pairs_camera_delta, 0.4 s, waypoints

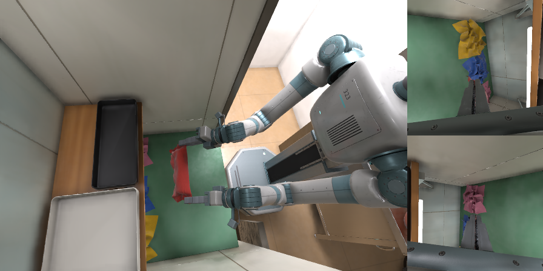R -95 36 888, -83 19 52, 55 35 76, 3. L -61 259 794, -84 21 51, -55 -28 -79, 3. Base. Camera 1850, 12 -40 -91

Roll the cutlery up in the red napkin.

R: position x=+0 y=+0 z=+0 rotation rx=+0.0 ry=+0.0 rz=+0.1 grip=+1 | L: position x=+0 y=+0 z=+0 grip=+1 | base forward=-5 left=+6 turn_left=+0.0
